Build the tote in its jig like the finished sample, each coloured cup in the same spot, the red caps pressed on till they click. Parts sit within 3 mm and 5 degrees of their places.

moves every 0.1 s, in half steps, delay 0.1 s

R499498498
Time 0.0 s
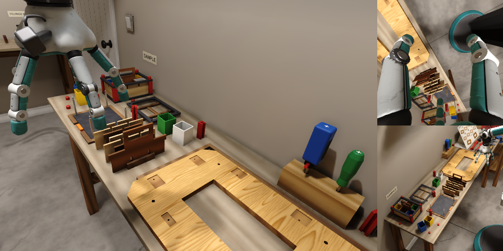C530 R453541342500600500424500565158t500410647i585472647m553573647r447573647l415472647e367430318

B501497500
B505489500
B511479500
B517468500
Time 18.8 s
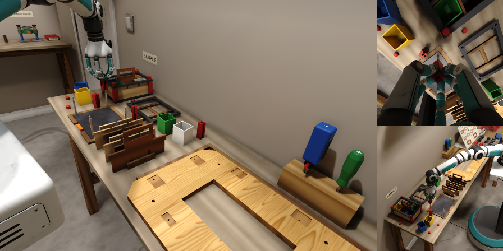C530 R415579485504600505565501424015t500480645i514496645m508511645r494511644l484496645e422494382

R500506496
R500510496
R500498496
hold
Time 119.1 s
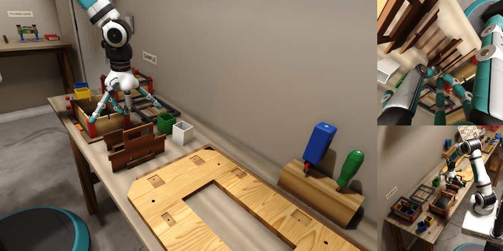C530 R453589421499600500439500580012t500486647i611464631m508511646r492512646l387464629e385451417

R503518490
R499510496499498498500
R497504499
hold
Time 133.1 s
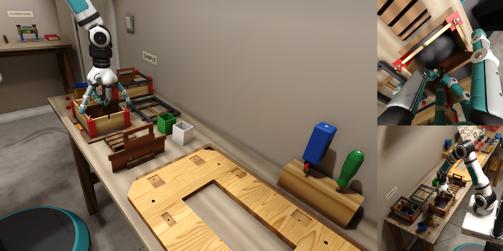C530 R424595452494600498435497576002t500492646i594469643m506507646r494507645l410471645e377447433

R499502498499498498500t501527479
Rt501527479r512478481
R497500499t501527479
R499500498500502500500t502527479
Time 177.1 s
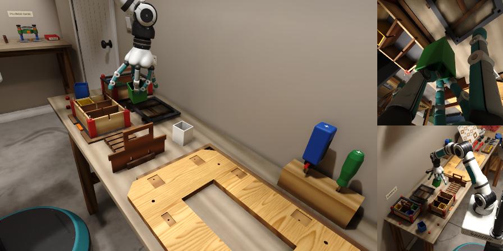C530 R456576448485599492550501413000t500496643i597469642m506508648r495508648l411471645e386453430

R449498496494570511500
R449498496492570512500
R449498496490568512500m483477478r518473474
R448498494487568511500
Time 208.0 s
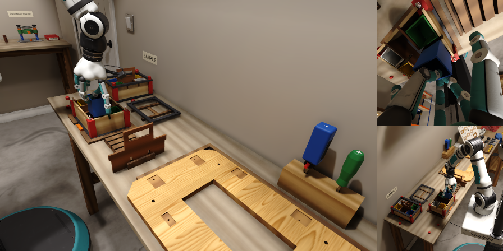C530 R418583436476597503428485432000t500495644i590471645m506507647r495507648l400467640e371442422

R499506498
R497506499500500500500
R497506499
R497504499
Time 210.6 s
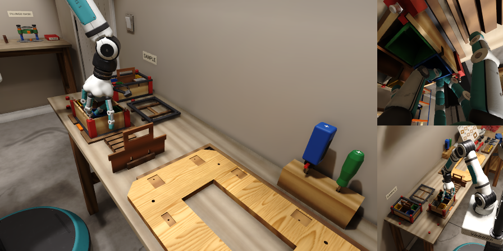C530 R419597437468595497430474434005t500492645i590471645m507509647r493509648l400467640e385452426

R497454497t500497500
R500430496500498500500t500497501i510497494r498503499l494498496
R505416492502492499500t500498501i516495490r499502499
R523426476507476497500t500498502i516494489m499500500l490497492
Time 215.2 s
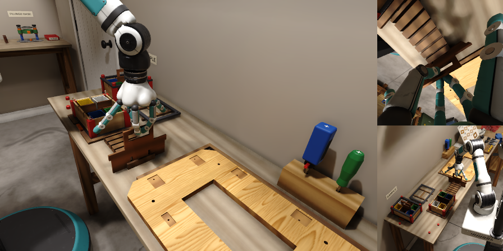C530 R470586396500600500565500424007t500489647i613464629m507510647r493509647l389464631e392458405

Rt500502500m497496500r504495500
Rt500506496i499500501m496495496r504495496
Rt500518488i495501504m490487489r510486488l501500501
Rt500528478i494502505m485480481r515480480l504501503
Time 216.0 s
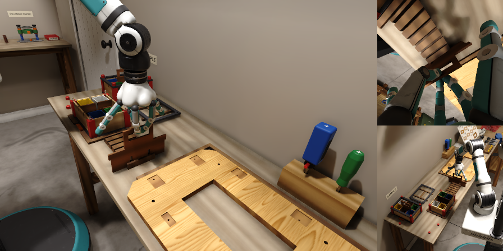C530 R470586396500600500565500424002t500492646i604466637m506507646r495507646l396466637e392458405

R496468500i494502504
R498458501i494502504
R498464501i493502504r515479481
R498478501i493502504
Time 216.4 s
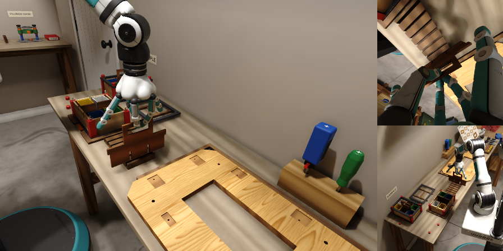C530 R469579396500600500565500424002t500492646i596469642m506507646r495507646l400467640e389455406

R497490499
Ri496502502
hold
hold
R496476501
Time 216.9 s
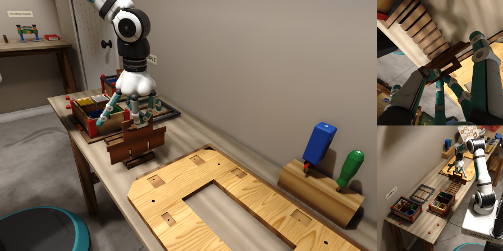C530 R470578396500600500565500424002t500492646i590471645m506507646r495507646l400467640e389454406

R496450501
R490422508500494500500
R481410518500486500500
R462428540500470500500
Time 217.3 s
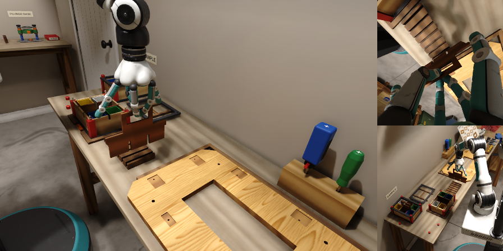C530 R469567397500600500567500426002t500492646i590471645m506507646r495507646l400467640e381448407

R444460560500454500500
R434484573500446500500
R434494574500444500500
R434498574501444502500
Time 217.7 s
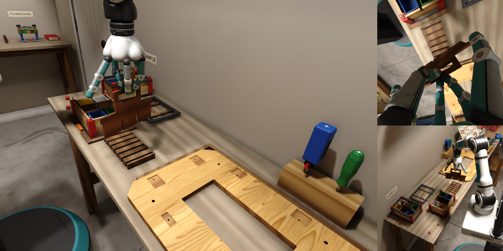C530 R457559410501600500588500452002t500492646i590471645m506507646r495507646l400467640e370440413

R434498574501446502500
R434498573503446501500
R434498573503444501500t500528477i499500500r515480482
R434498573502444499500
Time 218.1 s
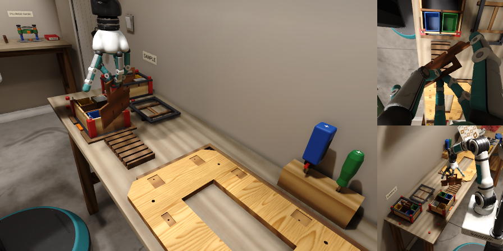C530 R443559426500600501600500492002t500492646i590471645m506507646r495507646l400467640e360436418

R436498574500446500500
R435498572500446500500
R435500572501446502500
R437502571503446501500
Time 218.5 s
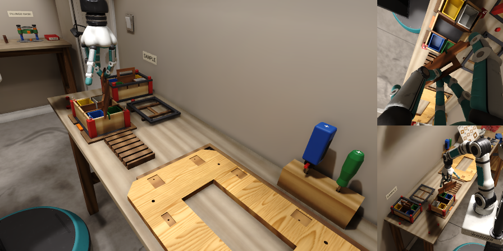C530 R429559442500600500595500532002t500492645i589471645m506507646r495507646l400467640e352433421

R441506565503450501500
R453516550503460501500
R468524534502472499500
R483524517500486500500
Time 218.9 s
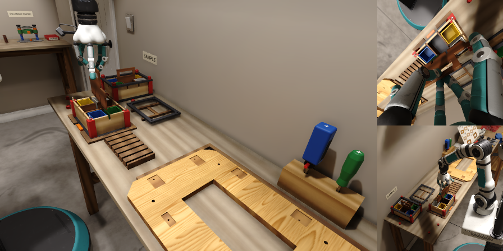C530 R418562455500600501579500562002t500492645i589471645m506507646r495507646l400467640e349432423

R493516505
R500508500
R501502497503500501500
hold
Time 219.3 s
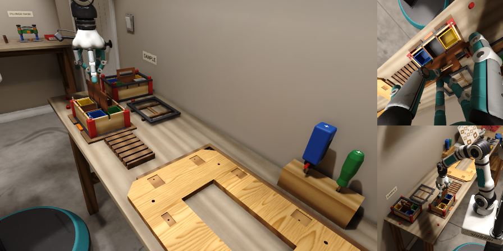C530 R417565457500600501576500565002t500492645i589471645m506507646r495507646l400467640e350433424

hold
hold
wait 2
R501498497
hold
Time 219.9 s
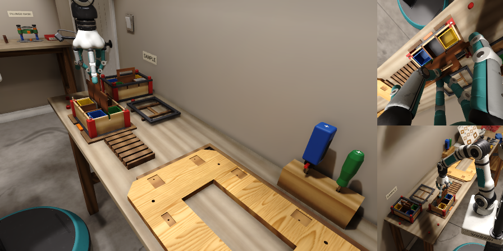C530 R417565457499600501576500565002t500492645i589471645m506507646r495507646l400467640e350433424

Rt500528477m484478480r514480483
hold
hold
R499504496499500498500
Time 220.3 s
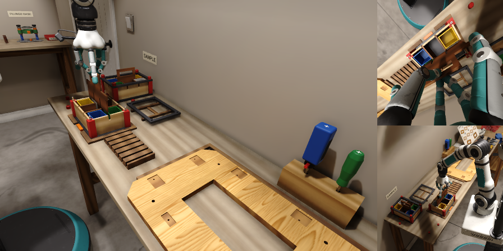C530 R417565457499600501576500565002t500492645i589471645m506507646r494507646l400467640e350433424

R499508496
R497506497501500497500
R499502498
hold
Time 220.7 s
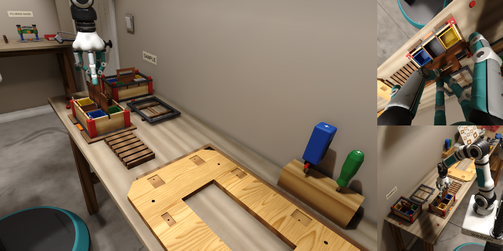C530 R417567457501600502576498565002t500492645i589471645m506507646r494507646l400467640e350433424

hold
hold
R499500498
R499504498500502500500
R499508498
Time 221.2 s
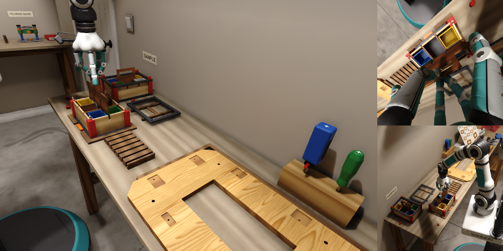C530 R417567457501600502576498564002t500492645i589471645m506507646r494507646l400467640e351433425

R500510500
R499508498
hold
hold
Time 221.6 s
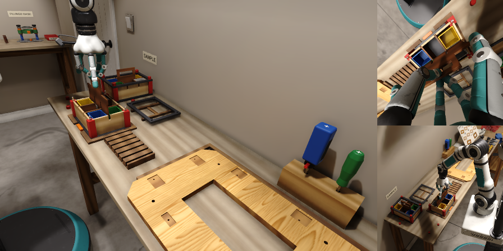C530 R417569457501600502577498564002t500492645i589471645m506507646r494507646l400467640e352434425

hold
R499512498t500528476r514481483
R500524500500498500500
R500530500
R499526498
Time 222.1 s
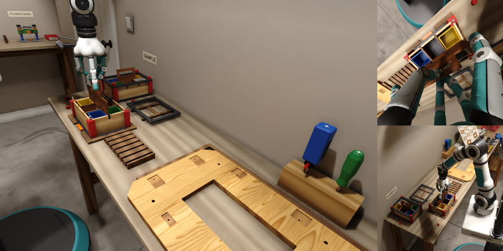C530 R417573457501600501576499565002t500492645i589471645m506508646r494508646l400467640e355435427

R497516497
hold
R499498498
hold
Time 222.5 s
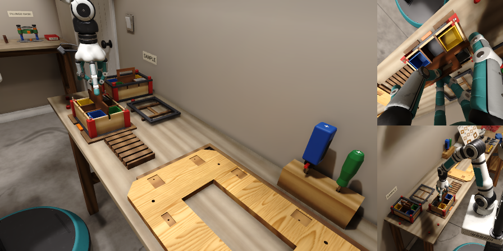C530 R417576457501600502576498565002t500492645i589471645m505508646r494508646l400467640e357436427

hold
hold
R499500498501500497500
R497504499500500496500
R497508499500500496500
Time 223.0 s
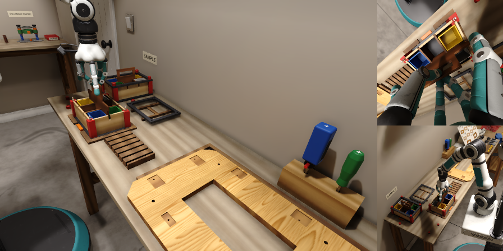C530 R417576457502600502576497565002t500492645i589471645m505508646r494508646l400467640e357435427

R499508498m485477479r515481484
R499498498
hold
Rt499527478r515480483
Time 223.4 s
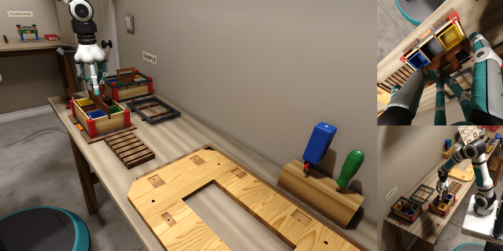C530 R417576457503600502576496565002t500493644i589471645m505508646r495508647l400467640e357435427

hold
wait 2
R499494496
R499492496
Rt499527478m484476478
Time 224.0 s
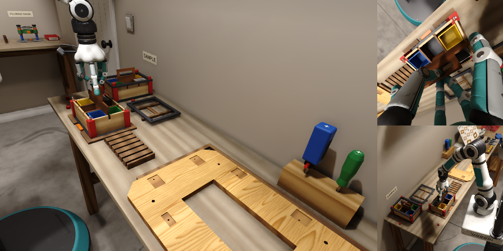C530 R417576457503600502576496565002t500493645i589471645m505508646r495508647l400467640e356435427

R499496498
hold
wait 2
R499500498501500497500
R497502499502500495500
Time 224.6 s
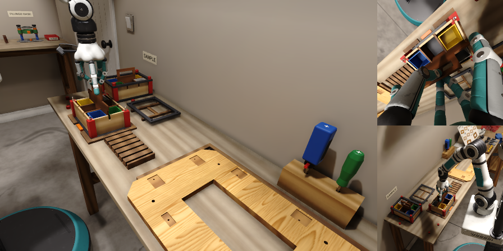C530 R417576457504600502576496565002t500493645i589471645m505508646r495508647l400467640e356435427

R497504499502500495500
R497502497
hold
R499500498
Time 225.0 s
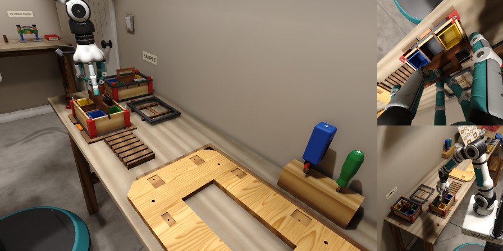C530 R417576457506600503576493565002t500493645i589471645m505508646r495508647l400467640e355435427

R502500499t499526479
R503500501
R502502499
hold
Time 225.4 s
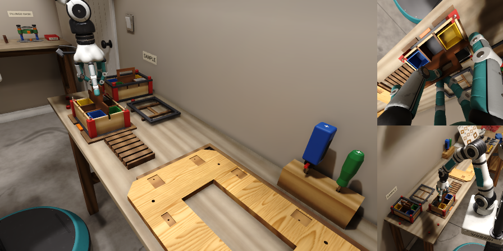C530 R417577457506600503576493565002t500493645i589471645m505508646r495508647l400467640e356435427

R499502496
R496504495
Rt499526479m484475477
R500498500
R502498499
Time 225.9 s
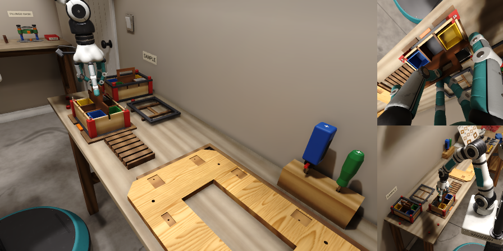C530 R417577457506600503576493565002t500493645i589471645m505508646r495508647l400467640e355435427

hold
hold
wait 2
R499496498
R499492498
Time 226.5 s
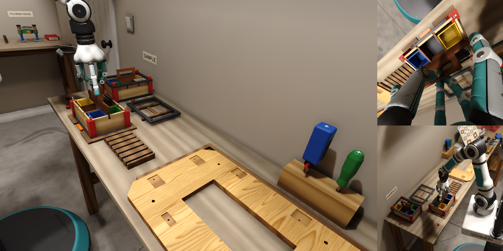C530 R417576457506600503576493565002t500493645i589471645m505508646r495508647l400467640e355435427

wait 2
R499498498
hold
Rt499526480
hold
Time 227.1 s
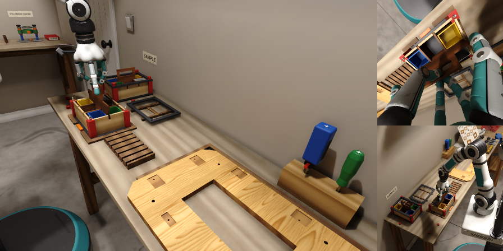C530 R417576457506600503576493565002t500493645i589471645m505508646r495508647l400467640e355435427

hold
R499500498501500497500
R497504497502502495500
R496504495504502494500
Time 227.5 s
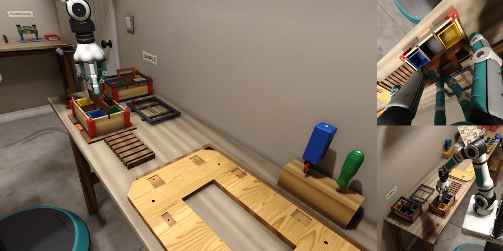C530 R417576457507600503576493565002t500493645i589471645m505508646r495508647l400467640e355435427

R497502497503500497500
hold
R499502498
hold
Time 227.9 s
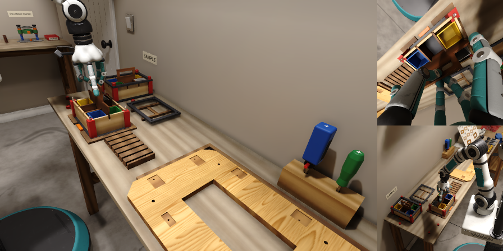C530 R417576457509599505576489564002t500493645i589471645m505508646r495508647l400467640e354434426

R501502497500502500500
R502504499
R499498498500500500500
R499498498t499526480m484474476r514479483
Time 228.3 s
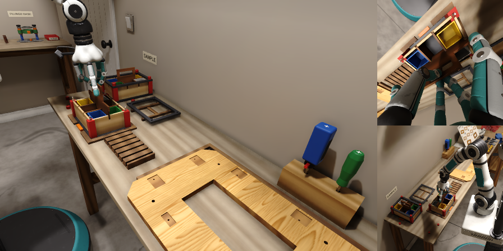C530 R417576457510599505577489563002t500493645i589471645m506508646r495508647l400467640e354434426

Rt499526480
Rt499526480
Rt499526479
hold
R499500498500502500500
R501498497t499526479
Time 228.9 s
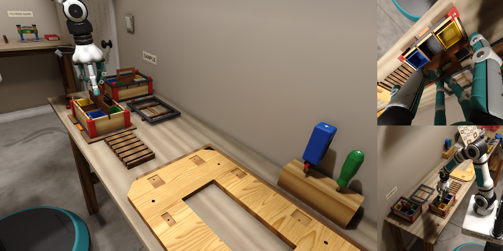C530 R417576457509599505576490564002t500492645i589471645m506508646r495508647l400467640e354434426

R501494497t499526480
R500492500t499526480
Rt499526480
Rt499526480
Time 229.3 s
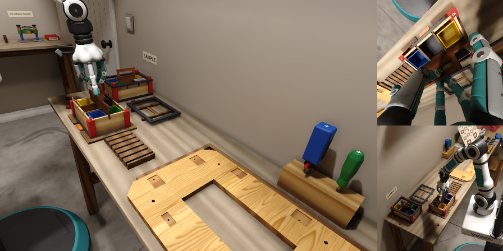C530 R417576457509599505577490563002t500492645i589471645m506508646r495508647l400467640e354434426

Rt499526480
Rt499526480
Rt499526480
Rt499526480
Rt499526480
Rt499526480
R501502497503500501500t499526480
R501504497t499526480
R501504497503502501500t499526480
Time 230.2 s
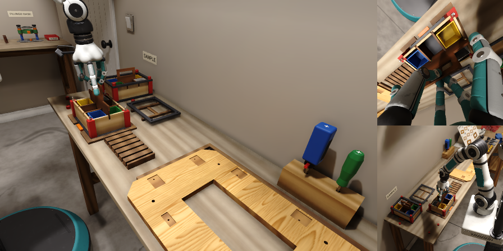C530 R418576457509599506577490563002t500492645i589471645m506508646r495508647l400467640e354434426

R497502497t499526480
R497502497t499526480
Rt499526480
R502500499t499526480
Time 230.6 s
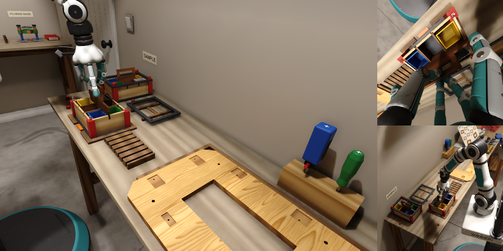C530 R417577457509599506577489562002t500492645i589471645m506508646r495508647l400467640e355435426

R503500501t499526480
Rt499526480
R500500500t499526480
R499500496t499526480
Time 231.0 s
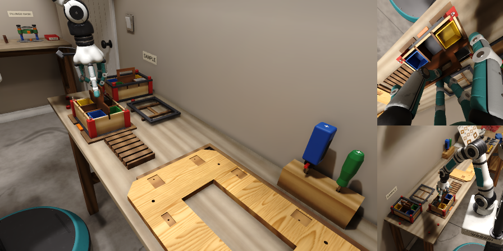C530 R418577457508599506577490562002t500492645i589471645m506508646r495508647l400467640e355435426

R496500495t499526480
Rt499526480
R499500498t499526480
R500500500t499526480
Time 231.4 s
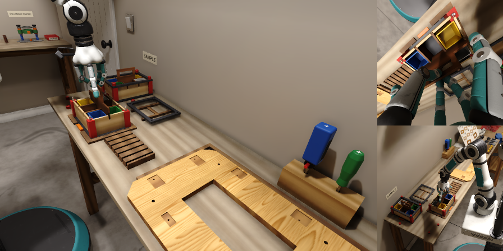C530 R417578457509599506577489562002t500492645i589471645m506508646r495508647l400467640e355435426

R503500501t499526480
R502500499t499526480m483474475
R499500498t499526480
Rt499526480
